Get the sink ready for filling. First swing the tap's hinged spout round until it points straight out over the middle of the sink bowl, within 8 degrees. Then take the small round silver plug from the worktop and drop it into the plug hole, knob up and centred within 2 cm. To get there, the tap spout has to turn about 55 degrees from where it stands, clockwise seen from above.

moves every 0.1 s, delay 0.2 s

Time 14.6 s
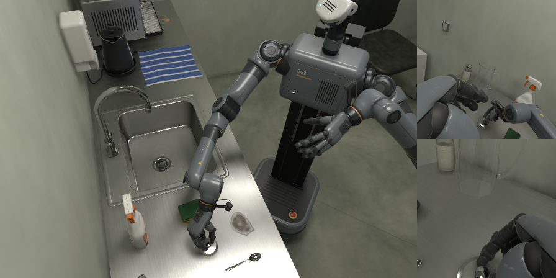C550 R503783368532589469419509442005t516530623i525560625m506544572r487540564e519736486 L580700424424559526533502594096t517513622i529394624m506393625r482393621e693729424

R480488546500508500500m500500497r500500497e478510541
R479495547501507500500e482510543
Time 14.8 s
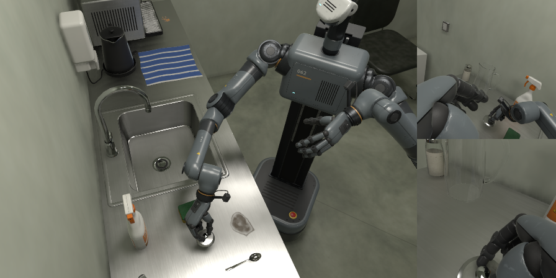C550 R500777375531589467417509446005t515531623i525560624m506544570r487540562e513738493 L580700424424559526533502594096t517513622i529394624m506393625r482393621e693729424

R479499548501507499500m500500497r500500497e484507543
R479500548500507499500e486504544
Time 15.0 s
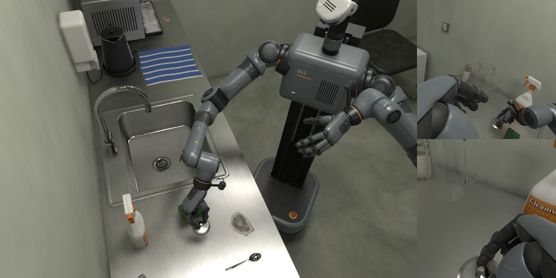C550 R496774385529589465413508451005t515531623i525560624m506544569r487540561e508740503 L580700425424559526533502594096t517513622i529394624m506393625r482393621e693729424

R479500548500507499500t504515496m500500497r500501498e489502544
R478500549501507500500e491499544
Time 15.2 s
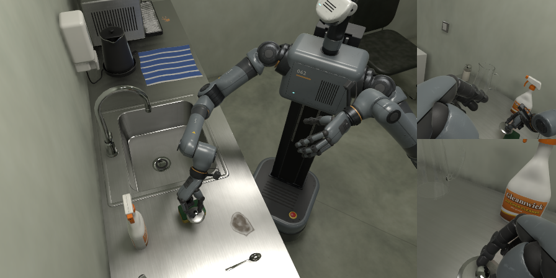C550 R491774395527589464411509456005t516531623i525560625m506544567r487540559e504742513 L580700424424559526533502594096t517513622i529394624m506393625r482393621e693729424

R478500549501507500500
R478500549500507499500m500501499r500501499
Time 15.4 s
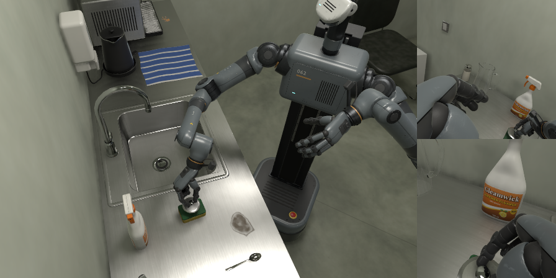C550 R487774405525589462408509461005t516531623i525560625m506544565r487540558e502742523 L580700424424559526533502594096t517513622i529394624m506393625r482393621e693729424

R479500549500508499500
R479500548500508500500e500491543
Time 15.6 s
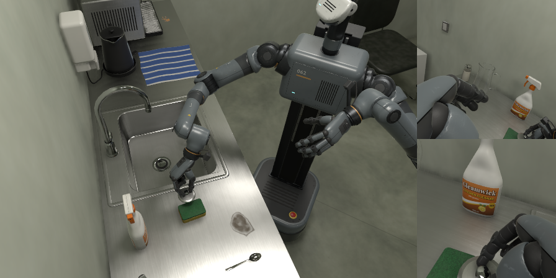C550 R482774416523589461406509466005t516531623i525560625m506544564r487541557e500741532 L580700425424559526533502594096t517513622i529394624m506393625r482393621e693729424

R478500548501507500500e502489542
R478500548501507500500e504487541
